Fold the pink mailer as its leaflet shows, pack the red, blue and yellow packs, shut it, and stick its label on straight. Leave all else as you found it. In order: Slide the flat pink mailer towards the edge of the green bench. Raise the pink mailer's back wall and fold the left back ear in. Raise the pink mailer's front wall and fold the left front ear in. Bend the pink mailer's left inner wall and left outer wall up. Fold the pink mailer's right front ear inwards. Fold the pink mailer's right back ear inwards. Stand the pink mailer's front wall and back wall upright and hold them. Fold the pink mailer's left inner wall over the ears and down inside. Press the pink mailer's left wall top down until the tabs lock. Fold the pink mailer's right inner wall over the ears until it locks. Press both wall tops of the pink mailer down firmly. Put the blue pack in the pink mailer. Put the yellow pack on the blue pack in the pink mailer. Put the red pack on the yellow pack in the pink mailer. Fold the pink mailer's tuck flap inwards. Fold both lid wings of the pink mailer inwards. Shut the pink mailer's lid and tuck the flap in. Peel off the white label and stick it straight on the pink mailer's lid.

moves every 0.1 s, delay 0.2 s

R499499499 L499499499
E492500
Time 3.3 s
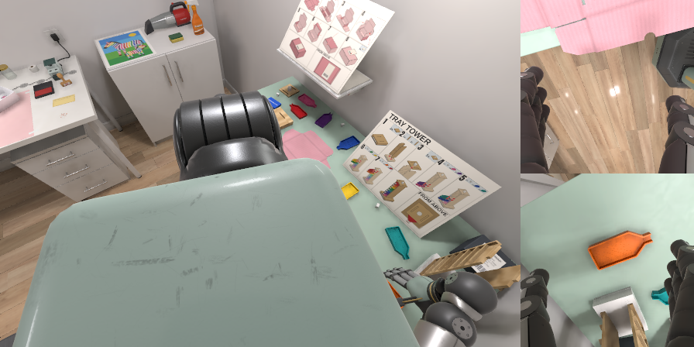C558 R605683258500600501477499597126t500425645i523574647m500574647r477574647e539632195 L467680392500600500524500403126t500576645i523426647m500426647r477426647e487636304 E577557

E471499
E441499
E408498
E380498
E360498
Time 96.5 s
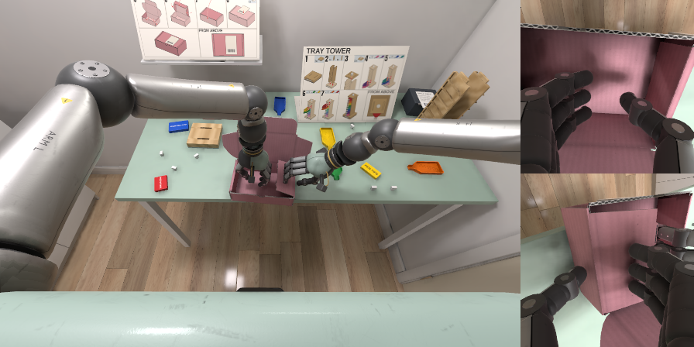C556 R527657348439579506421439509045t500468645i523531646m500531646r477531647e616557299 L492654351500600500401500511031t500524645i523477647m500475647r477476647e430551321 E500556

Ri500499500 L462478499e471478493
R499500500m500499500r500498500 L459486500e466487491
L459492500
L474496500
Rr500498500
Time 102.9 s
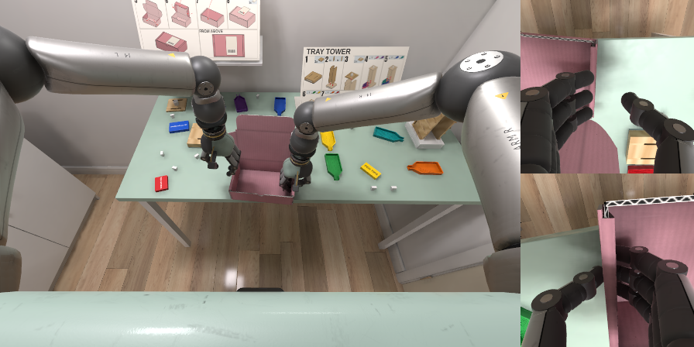C556 R528668349500600500401500510005t500490643i523513645m500512645r477512645e580550319 L469642351500600500401500511031t500525645i523477647m500476646r477477647e412540316 E500556

R500507499m500498499r500497499
R500507499t500503499i500498500
R500508499i500499500m500499500r500498499
R500508499
R500503499
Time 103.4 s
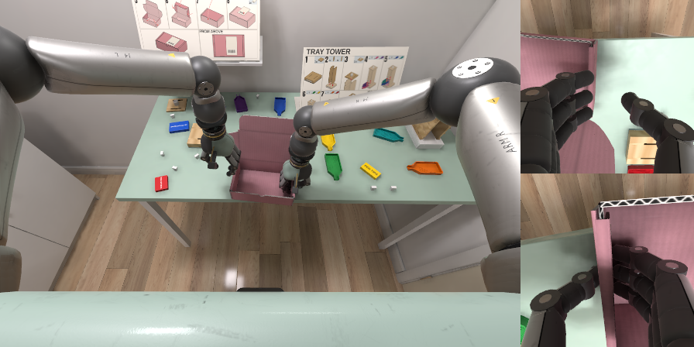C556 R528671349500600500401500510006t500489643i523513646m500512645r477512645e579554320 L469642351500600500401500511031t500525645i523477647m500476646r477477647e412540316 E500556

R500499500r500498500
R501499507500498500500
R501499515500496500500
R500499520500496500500
R500499521500496500500e484500504
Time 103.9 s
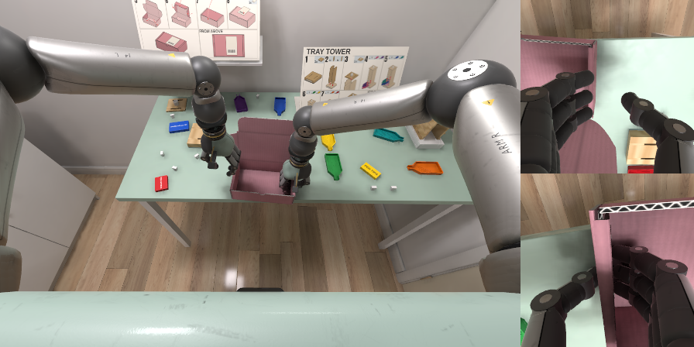C556 R528672352500600500400500507006t500489643i523513646m500513646r477512646e578554320 L469642351500600500401500511031t500525645i523477647m500476646r477477647e412540316 E500556

R501499520500495500500
R501499518500495500500t500503499
R500499511
hold
hold
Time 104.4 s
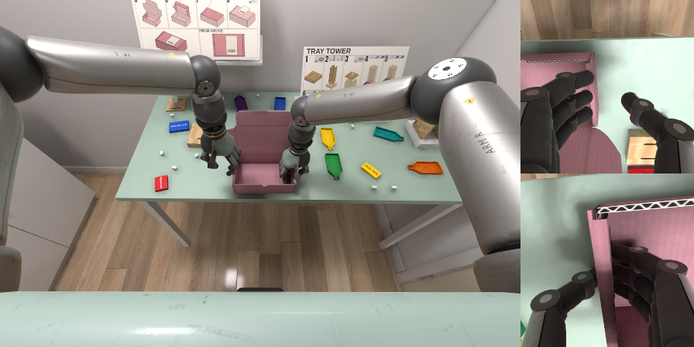C556 R528671362500600499400500500007t500488643i523513646m500513646r477512646e573554321 L469641351500600500401500511031t500525645i523477647m500476646r477477647e412539316 E500556

hold
Rr500497499
hold
B506500500
B516500500
B527500500
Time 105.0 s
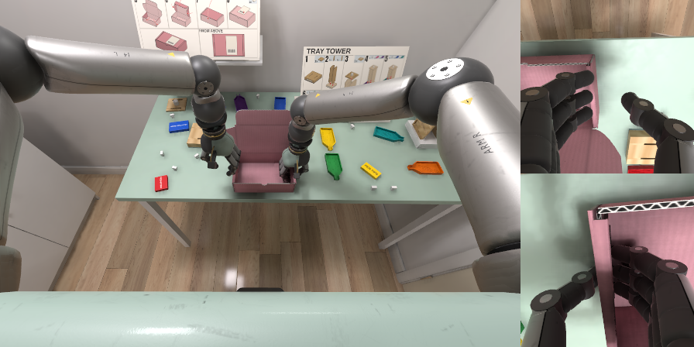C556 R528671362500600499400500500007t500488643i523513646m500513646r477512646e572554321 L469641351500600500401500511031t500525645i523477647m500476646r477477647e412539316 E500556

Ri500498500 B536499500
B541499499
B544499499
L500498497 B542500500
B536500500
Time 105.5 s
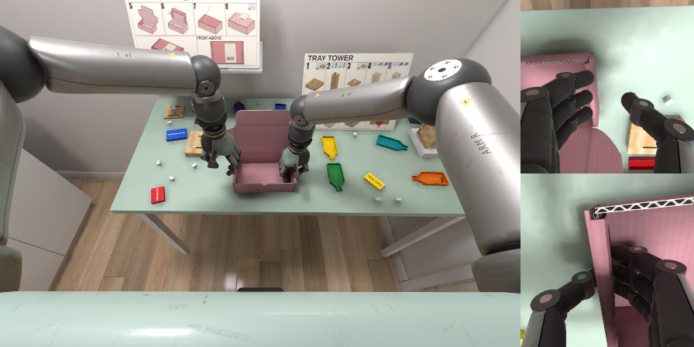C556 R528671363500600499400500500007t500488643i523512646m500513646r477512646e572554323 L469642351500600500401500511031t500525645i523477647m500476646r477477647e412540319 E500556

Rt500504499m500499500 B529500500
Ri500498499 B518500500
B508500500
hold
hold
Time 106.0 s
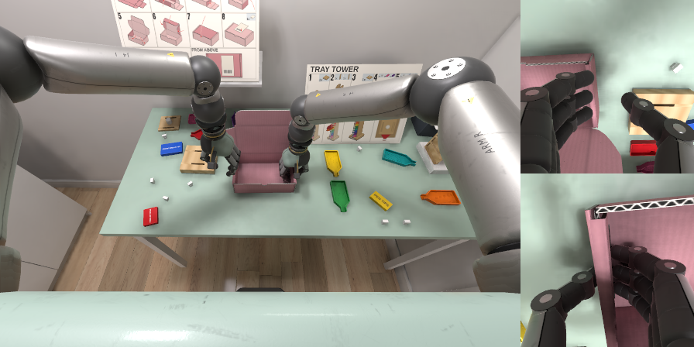C557 R528671361500600499400500500006t500488644i523512646m500513646r477512646e572553319 L469642350500600500401500511031t500525645i523477647m500476646r477477647e412539314 E500556

hold
hold
hold
hold
hold
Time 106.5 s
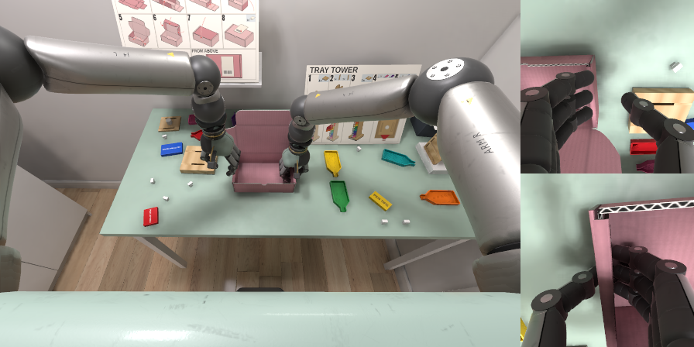C556 R528671362500600499400500500007t500488644i523512646m500513646r477512646e572554321 L469641351500600500401500511031t500525645i523477647m500476646r477477647e412539316 E500556

hold
Rt500502500i500498500r500498500 L500501503500499500500
Rt500501500i500499500m500499500r500499500 L501504507500498500500
Rt500499500i500501500m500501500r500501500 L501505508500498500500
L501505507500498500500
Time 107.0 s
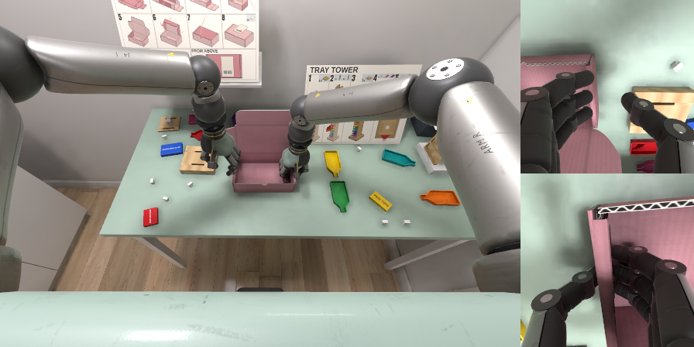C556 R528671362500600499400500500007t500488644i523513646m500513646r477512646e572554321 L469642352500600500400500510031t500525645i523477647m500476646r477477647e413540317 E500556

Rt500499500i500502500m500502500r500502500 L501505507500498500500
R500496499t500498500i500502500m500502500 L501505507501498500500
R500483499t500494500i500505500m500505500r500505500 L501504508501497500500
R500469499t500490500i500508500m500509500r500509500 L501504508
R500462498t500490500m500507500r500508500 L501505507500498500500
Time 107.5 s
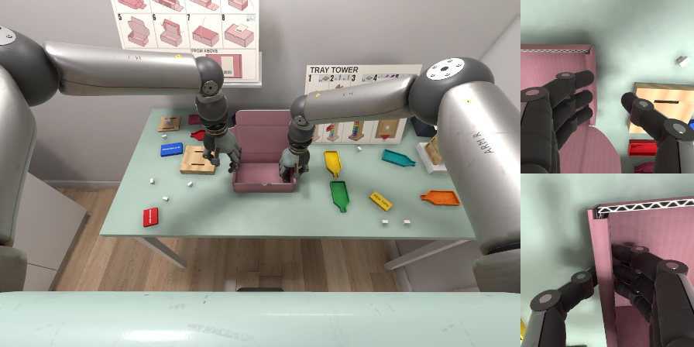C556 R528670362500600499400500500011t500486644i523515646m500515646r477514646e573552320 L469645357500600500400500506031t500525645i523477647m500476646r477477647e415543317 E500556

R501463498 L501505507500498500500
R509470499 L501504508500497500500
R516479499500501500500 L501504507
R513489498i500501500e508491497 L501503504
R505496498m500501500
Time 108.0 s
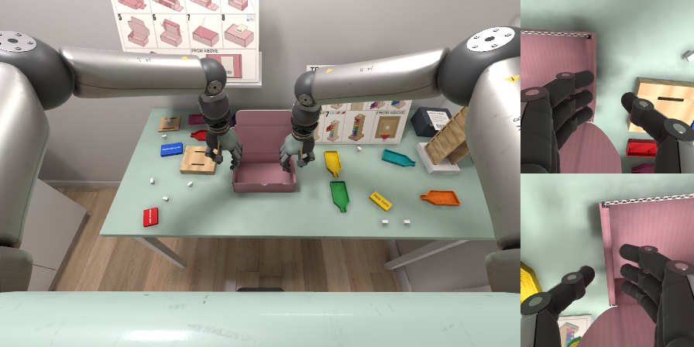C556 R530654362500600500400500500028t500477644i523522646m500522646r477523646e578542319 L470648361500600500400500501031t500525645i523477647m500476646r477477647e418545319 E500556

hold
hold
hold
hold
hold
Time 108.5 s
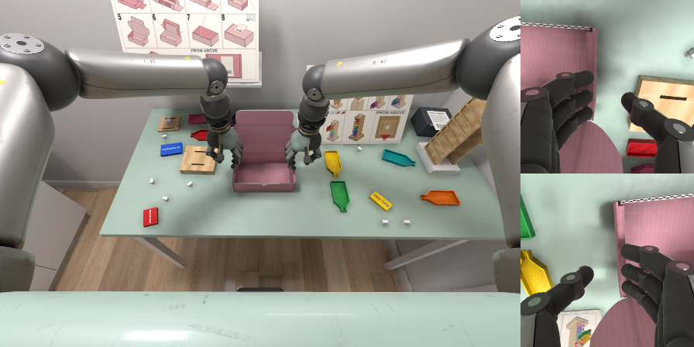C556 R533651362500600500400500501029t500476644i523523646m500523646r477523646e580540318 L470649363500600500400500501031t500525645i523477647m500476646r477477647e419545319 E500556

L501498498
hold
L500499499
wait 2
R501506499 L499504498500499500500
R501512499 L499510497
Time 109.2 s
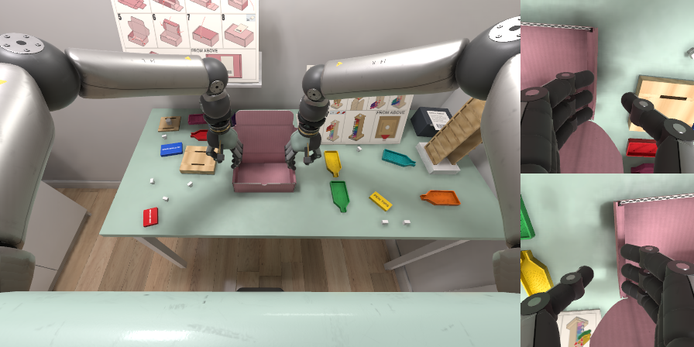C556 R533651362500600500400500501029t500476644i523523646m500523646r477523646e580540318 L470648363500600500400500501031t500525645i523477647m500476646r477477647e419545319 E500556

R501509499 L499512497
R500504499 L499512498
R500506498 L499513498
R500511498 L499514498
R501516498t500499501i500501501r500501501 L500514499
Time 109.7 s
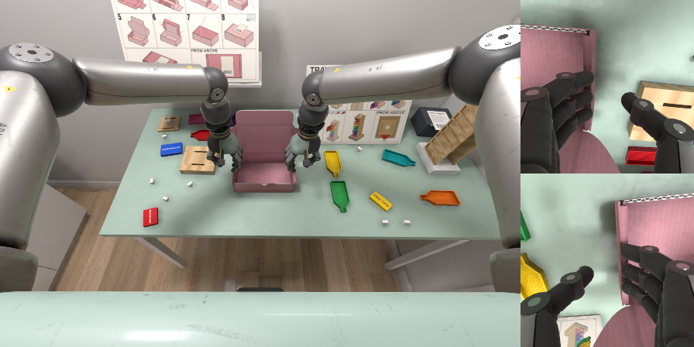C556 R533655362500600500400500501029t500476644i523523646m500523646r477523646e580542319 L470654362500600500400500500031t500525645i523477647m500476646r477477647e419548319 E500556

R502521498500500499500m500502502 L500517499
R503520498r500503502 L499517499i500497501r500497501
Ri500505503m500504503r500505503 L498517499499500502500m500496502
Ri500506504m500505504r500506503 Li500495503m500495503r500494503
Ri500507504m500506504r500507504 L498516499i500493503m500494503r500493503
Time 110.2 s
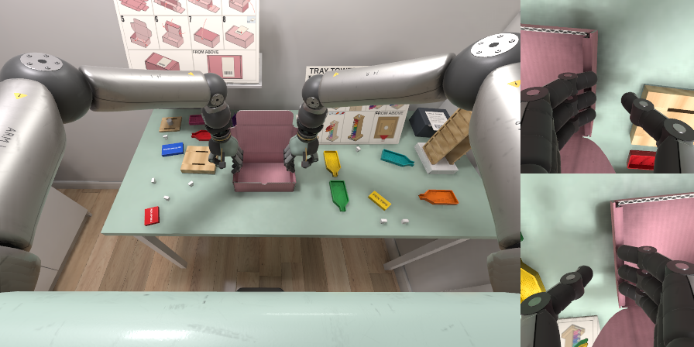C556 R532657365497600501400497501027t500475645i523519644m500519644r477519645e580545322 L470657365502600501400502500026t500525645i523481644m500481644r477481645e420552322 E500556

Ri500508505m500507504r500508504 Li500493504m500493504r500492504
R504520498m500508504r500509504 L498518499i500492504m500492504r500492504
R504521498i500509505m500509504r500509504 L498520499i500491504r500491504
Ri500510505r500510504 Li500491504m500491504r500490504
Ri500510505m500510505r500511504 Li500490505m500490505
